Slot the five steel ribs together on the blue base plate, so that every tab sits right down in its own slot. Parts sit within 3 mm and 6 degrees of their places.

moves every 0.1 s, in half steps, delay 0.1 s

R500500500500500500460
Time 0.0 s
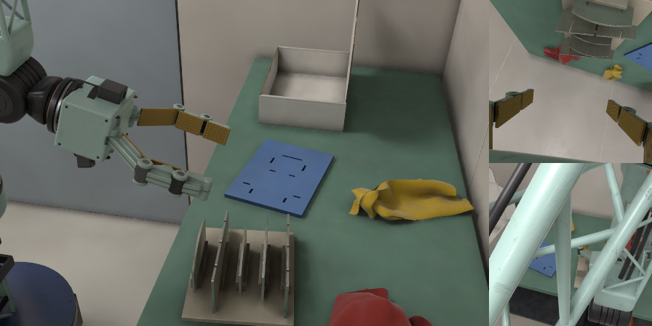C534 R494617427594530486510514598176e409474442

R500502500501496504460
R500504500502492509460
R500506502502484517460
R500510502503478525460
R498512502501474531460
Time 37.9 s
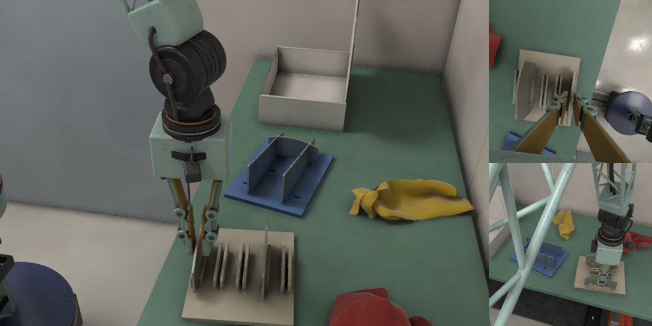C534 R483663432500600500400500507006e427479460

hold
hold
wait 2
R500484500
R500464500
R500434500
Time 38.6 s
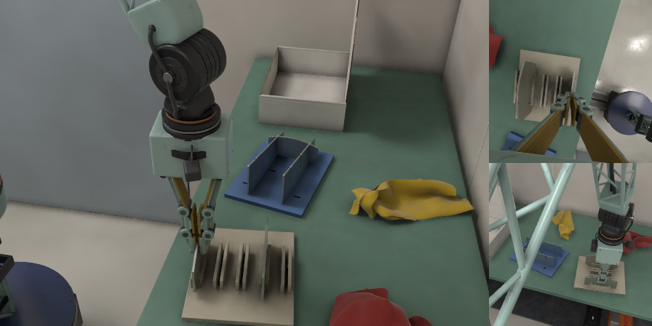C534 R483661432500600500400500507003e426478460

R500414500
R500410500
R500420500
R500444498
R500464500
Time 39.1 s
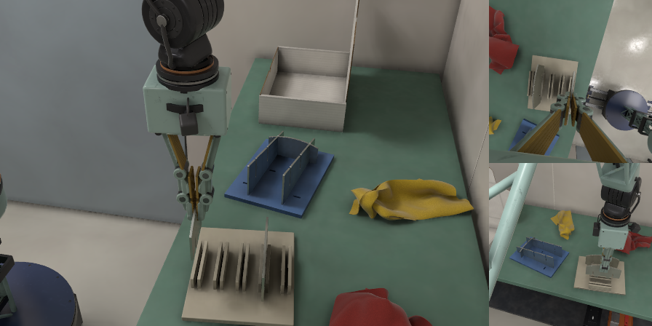C534 R483641432501600500400501507003e416467466

hold
R500494500
hold
R500498500
R502498502
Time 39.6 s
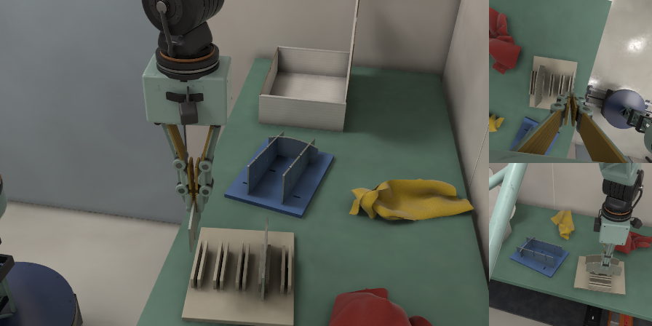C534 R483638432500600500400500507003e414465467

R509500514500494500500
R518498531500486500500
R529498552500476500500
R538498568500468500500
R544498580500464500500
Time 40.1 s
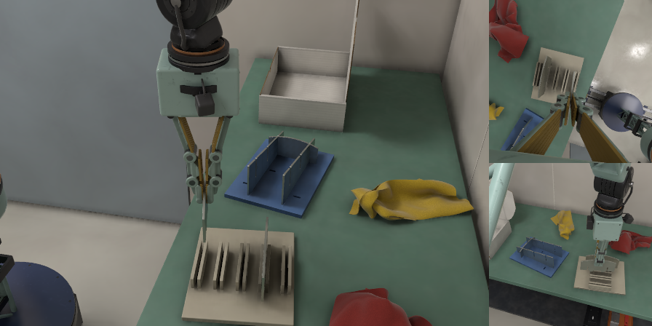C534 R488638442500600500400500491003e417465472

R545500582500462498500
R545498582502462498500
R545498580502464498500
R545498580502464498500
R545498580502462498500
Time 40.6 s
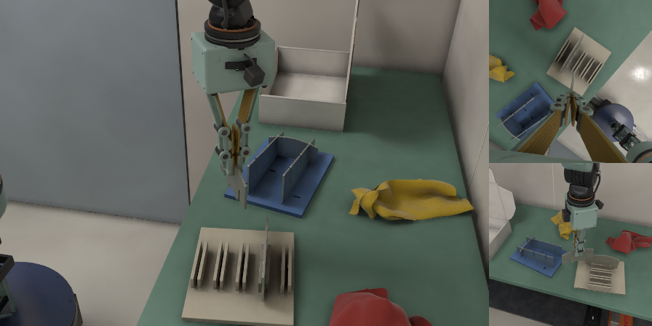C534 R500638463500600499409499459003e423467485

R543498582502462498500
R544500580502464498500
R545500580502464498500
R545500580502462498500
R545500580502462498500
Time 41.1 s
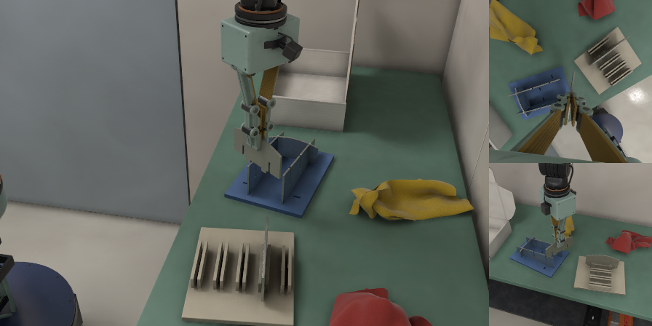C534 R512638484500600499428499430003e430470497

R545502582503462497500
R545508580503464497500
R544512578502464498500
R538520566502470498500
R529526552502476498500
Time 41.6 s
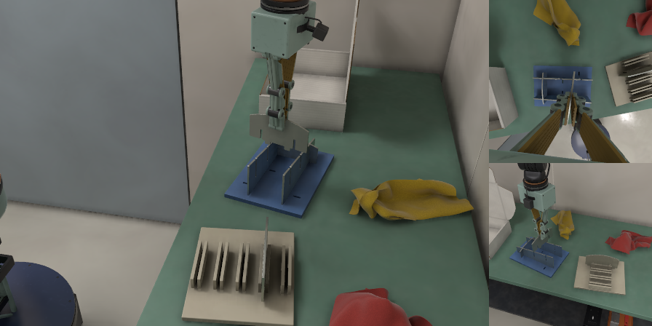C534 R522640503500600500452499412003e435475506

R516526528503486497500
R506520512
R500512502
hold
R500498498500500500500
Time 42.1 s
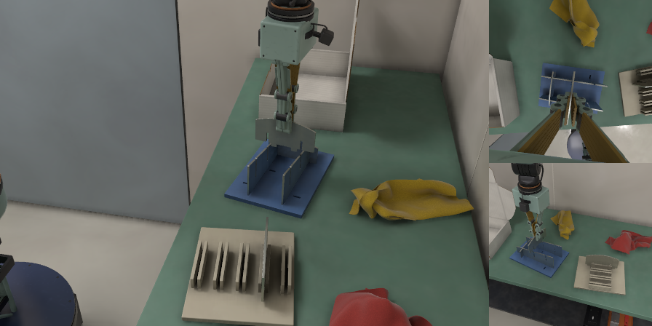C534 R525646508501600501460501408003e440479510

hold
hold
hold
R498506500
R498516500
R498526500
